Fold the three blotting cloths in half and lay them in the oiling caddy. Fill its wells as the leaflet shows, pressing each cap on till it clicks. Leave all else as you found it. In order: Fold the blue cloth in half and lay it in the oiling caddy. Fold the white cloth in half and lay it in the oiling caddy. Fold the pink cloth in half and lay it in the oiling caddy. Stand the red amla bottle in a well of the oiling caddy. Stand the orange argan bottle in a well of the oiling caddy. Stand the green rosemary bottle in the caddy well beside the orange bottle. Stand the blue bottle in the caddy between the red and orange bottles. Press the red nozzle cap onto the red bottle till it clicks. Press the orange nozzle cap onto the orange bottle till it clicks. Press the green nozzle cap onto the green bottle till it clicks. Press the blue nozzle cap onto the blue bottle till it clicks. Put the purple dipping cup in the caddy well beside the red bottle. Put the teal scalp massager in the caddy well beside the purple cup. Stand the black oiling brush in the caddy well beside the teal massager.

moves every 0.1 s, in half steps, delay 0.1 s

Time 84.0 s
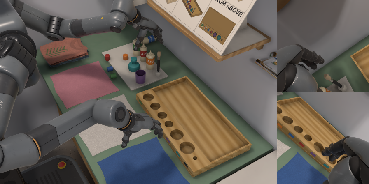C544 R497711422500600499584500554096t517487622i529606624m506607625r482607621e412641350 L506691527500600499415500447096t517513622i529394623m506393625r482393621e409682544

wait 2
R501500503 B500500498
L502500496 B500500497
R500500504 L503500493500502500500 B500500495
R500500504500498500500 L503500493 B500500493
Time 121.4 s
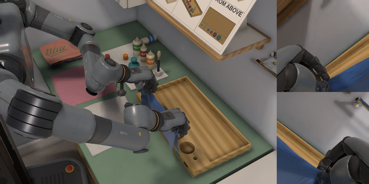C544 R528710429527595514585470544000t518547620i524558625m506557624r487551621e444618362 L505705470527595514415530457000t519455621i525441623m506450626r487451621e437686534

R466504473498500504500 L464504472498500504500
R463504474498500504500 L464504472498500504500
R464504472498500504500 L464504472498500504500
R466504473498500504500 L467504471498500504500
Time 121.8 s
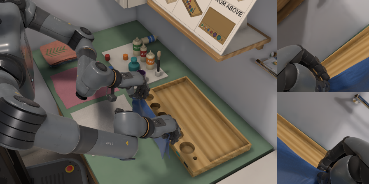C544 R519711422524596512586473544000t518547620i524558625m506557624r487551621e436618356 L496706463524596513414527456000t519455621i525441623m506450626r487451621e436688530

R470504479498500504500 L469504474e475534466
R474504485 L474506479499500502500e454558455
R479502487499500502500i498476489 L480504485499500502500e458548461
R487502490 L486502492499500502500e474526474
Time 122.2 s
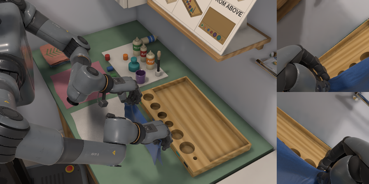C544 R512712417523597511586475544000t518547620i524558625m506557624r487551621e429619351 L489707457522597512414525456000t519455621i525441623m506450626r487451621e430696522

R494502493499500502500 Le487512488
hold
R500500500499500502500 L501500498
Rt504525486
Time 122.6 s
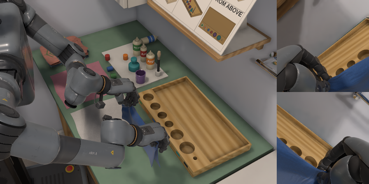C544 R511712415522597511586476544000t518547620i524558625m506557624r487551621e428617351 L487707456521597511414524456000t519455621i525441623m506450626r487451621e427699519

hold
hold
hold
hold
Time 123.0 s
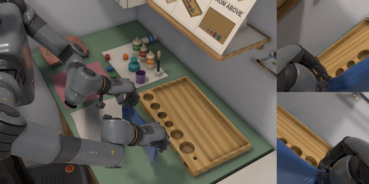C544 R511712415521597511587476544000t518547620i524558625m506557624r487551621e428617352 L487707456521597511414524456000t519455621i525441623m506450626r487451621e427699519

hold
Re493512491
hold
R499498502e493514491
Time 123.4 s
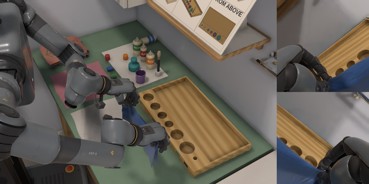C544 R511712415521597511587476544000t518547620i524558625m506557624r487551621e428618351 L487707456521597511414524456000t519455621i525441623m506450626r487451621e427699519

Re493514491
hold
R499500502e496510494
Re496512494
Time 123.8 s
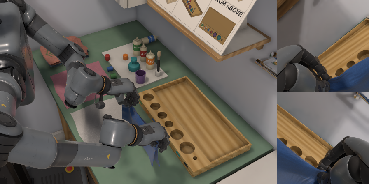C544 R511712415521597511587476544000t518547620i524558625m506557624r487551621e427620349 L487707456521597511413524456000t519455621i525441623m506450626r487451621e427699519

hold
hold
R500500500500498500500e497508497
R499500502e496510494
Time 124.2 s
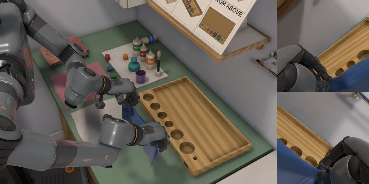C544 R511712415521597511587476544000t518547620i524558625m506557624r487551621e426622348 L487707456521597511414524456000t519455621i525441623m506450626r487451621e427699519

Re499506497
hold
hold
hold
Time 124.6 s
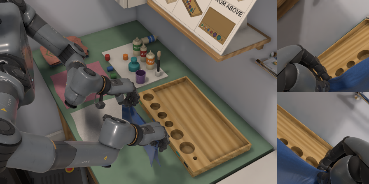C544 R511712415521597511586476544000t518547620i524558625m506557624r487551621e426623348 L487707456521597511414524456000t519455621i525441623m506450626r487451621e427699519

Re496508494
hold
hold
hold
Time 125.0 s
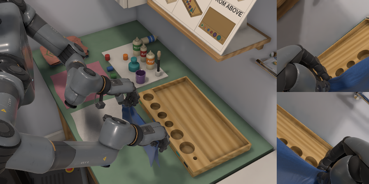C544 R511712415521597511586476544000t518547620i524558625m506557624r487551621e425624347 L487707456521597511414524456000t519455621i525441623m506450626r487451621e427699519

Re497506497
hold
hold
Re497508497
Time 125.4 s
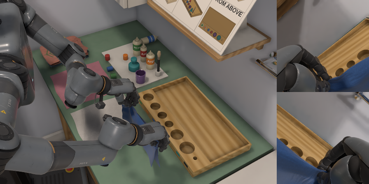C544 R511712415521597511586476544000t518547620i524558625m506557624r487551621e425625347 L487707456521597511414524456000t519455621i525441623m506450626r487451621e427699519

hold
hold
hold
R500498500
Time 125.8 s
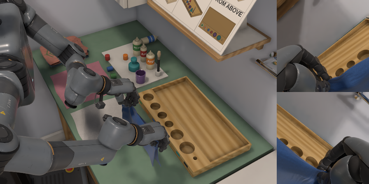C544 R510712415521597511587476544000t518547620i524558625m506557624r487551621e424626347 L487707456521597511414524456000t519455621i525441623m506450626r487451621e427699519

hold
hold
hold
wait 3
R507498505501500498500 L506498507501500498500
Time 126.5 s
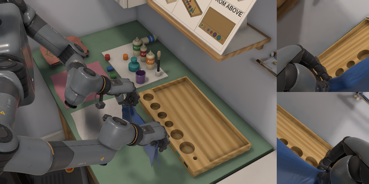C544 R511712415521597511587476544000t518547620i524558625m506557624r487551621e424626347 L487707456521597511414524456000t519455621i525441623m506450626r487451621e427699519

R513498512 L513498512
R520496519502500496500 L518496518502500496500
R526494526502500494500 L524494525502500494500
R533494531502500494500 L532494533502500494500
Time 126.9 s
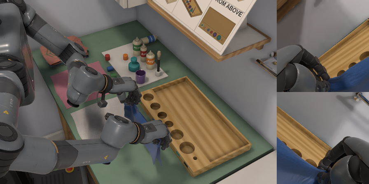C544 R513711417523597512586474544000t518547620i524558625m506557624r487551621e427626347 L490707458523597512414526456000t519455621i525441623m506450626r487451621e427699520

R538494535502500494500 L539494536502500494500
R539496538503500493500 L540494538503500493500
R539496538503500493500 L540494540503500493500
R539496538503500493500 L540496540505500493500
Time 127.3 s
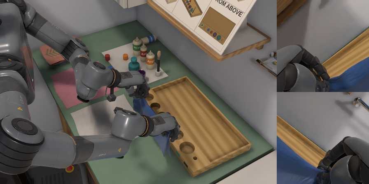C544 R520710424526595514585470543000t518547620i524558625m506557624r487551621e437627351 L497705464526595513415530457000t519455621i525441623m506450626r487451621e428698526

R538496539503500493500 L539498538505500493500
R540498538503500493500 L539498538503500493500
R540500538505500493500 L540498540504500491500e505488530
R539500538506500492500 L538500539504500491500e505486530
